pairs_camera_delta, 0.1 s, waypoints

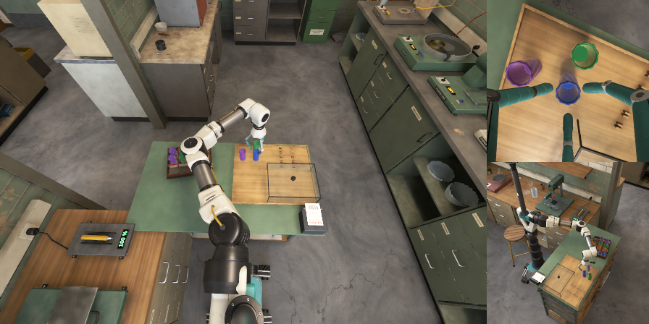R 80 -79 1182, 0 52 85, 99 13 -8, 50, tips 0 -32 199, 27 16 199, -27 16 199. Base. Head -88 58. Camera 1079, 0 -52 -85

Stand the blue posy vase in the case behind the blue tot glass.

position x=+0 y=+16 z=+23 rotation rx=+0.3 ry=-0.2 rz=-0.1 grip=-1 thumb thumb_x=+0 thumb_y=+0 thumb_z=+0 index index_x=+0 index_y=+0 index_z=-1 middle middle_x=+0 middle_y=+0 middle_z=+0 | base forward=+0 left=+0 turn_left=+0.0 | head pan=+0.7 tilt=+0.0
